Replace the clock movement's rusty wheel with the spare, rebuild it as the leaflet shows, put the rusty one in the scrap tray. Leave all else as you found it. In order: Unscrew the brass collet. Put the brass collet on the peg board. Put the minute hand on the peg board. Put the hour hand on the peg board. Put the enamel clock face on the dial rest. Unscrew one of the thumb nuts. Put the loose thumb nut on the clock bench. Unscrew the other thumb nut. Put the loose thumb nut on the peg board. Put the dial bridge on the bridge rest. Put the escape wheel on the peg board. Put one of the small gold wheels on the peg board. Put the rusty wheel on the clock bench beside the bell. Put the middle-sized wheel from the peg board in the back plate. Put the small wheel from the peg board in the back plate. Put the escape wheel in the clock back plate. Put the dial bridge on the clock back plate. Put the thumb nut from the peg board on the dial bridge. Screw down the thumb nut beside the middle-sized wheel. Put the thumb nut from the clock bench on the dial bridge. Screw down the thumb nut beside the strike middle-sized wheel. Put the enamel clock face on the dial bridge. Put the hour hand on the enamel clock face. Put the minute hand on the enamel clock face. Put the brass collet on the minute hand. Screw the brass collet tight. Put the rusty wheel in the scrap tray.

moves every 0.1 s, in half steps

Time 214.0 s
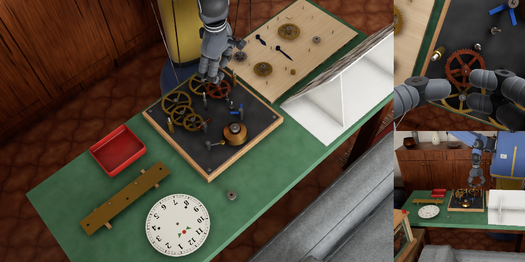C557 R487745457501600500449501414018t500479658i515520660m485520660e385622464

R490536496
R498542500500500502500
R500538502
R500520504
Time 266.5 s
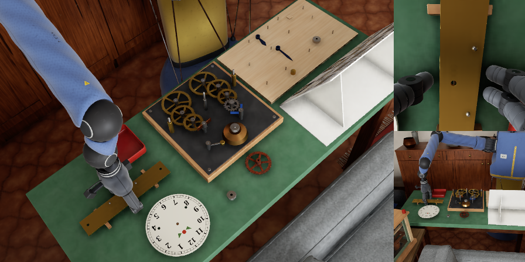C557 R418770372498600503436497577066t500455676i515543678m485543678e364652459

hold
Rt500508500i500492500m500492500
Rt500512500i500488500m500488500
Rt500512500i500488500m500488500
Rt500503500i500498500m500498500
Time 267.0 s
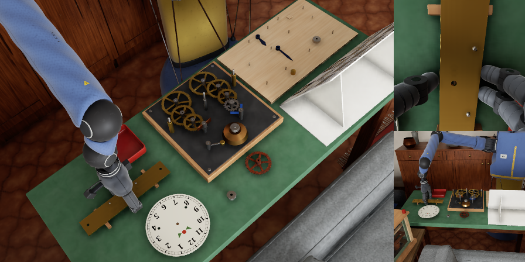C557 R418770372498600502436497577048t500464677i515534678m485534678e364652459

Rt500510497i500492498m500492498
Rt500521493i500484495m500484495
Rt500528490i500478493m500478493
hold
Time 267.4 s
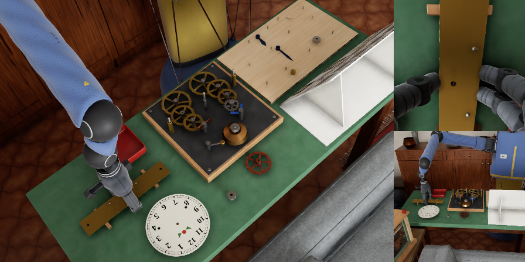C557 R418770372498600503436497577044t500466676i515532677m485532678e364652459

Rt500528491i500478494m500477494
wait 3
R502490502
R502484502
R502468502
R504454504
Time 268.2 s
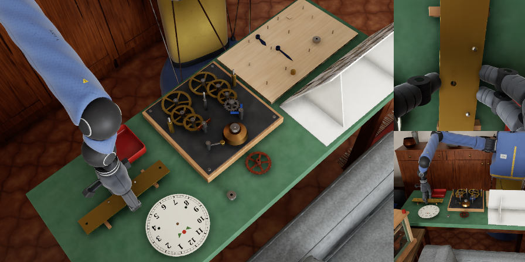C557 R418768372498600503436497577044t500467676i515533678m485533678e364651459

R509440512
R517438523
R532444541
R547454562e498478510
